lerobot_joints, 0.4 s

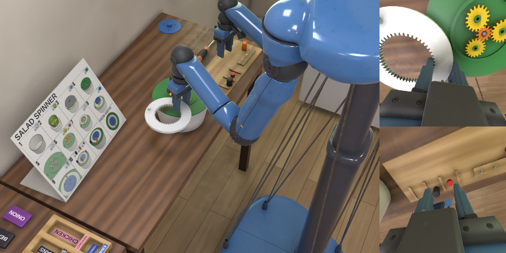R joints 12 8 102 0 -111 0, 472 -299 136, 0 0 -100, -20 -98 0, 42. L joints -21 10 105 0 -113 3, 463 72 161, 2 0 -100, -30 -96 0, 35. Torso joints 832. Base. Camera -179 1187 1458, 32 -59 -74, -88 -48 0
{"right_j1.pos": 11.9, "right_j2.pos": 8.5, "right_j3.pos": 102.1, "right_j4.pos": -0.2, "right_j5.pos": -110.6, "right_j6.pos": -0.1, "right_grip.pos": 44, "left_j1.pos": -20.7, "left_j2.pos": 10.1, "left_j3.pos": 104.6, "left_j4.pos": -0.4, "left_j5.pos": -113.4, "left_j6.pos": 3.4, "left_grip.pos": 37, "t1.pos": 831.7, "forward.pos": 0.0, "left.pos": 0.0, "turn_left.pos": 0.0}

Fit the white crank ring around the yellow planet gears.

{"right_j1.pos": 11.9, "right_j2.pos": 8.4, "right_j3.pos": 102.2, "right_j4.pos": -0.2, "right_j5.pos": -110.6, "right_j6.pos": -0.1, "right_grip.pos": 44, "left_j1.pos": -33.0, "left_j2.pos": 16.4, "left_j3.pos": 96.2, "left_j4.pos": -0.2, "left_j5.pos": -112.4, "left_j6.pos": -21.3, "left_grip.pos": 27, "t1.pos": 831.7, "forward.pos": 0.0, "left.pos": 0.0, "turn_left.pos": 0.0}
